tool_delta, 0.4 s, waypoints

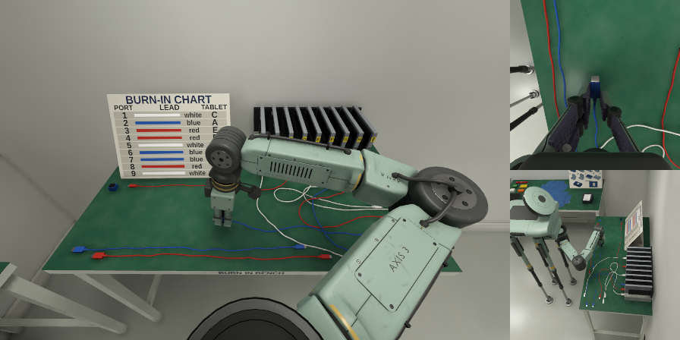R -87 485 320, -13 99 1, 8 0 100, 15. Base. Head 0 43. Camera 1352, 0 69 73, 100 0 0

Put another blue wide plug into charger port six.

R411544465494502545485 B500500500
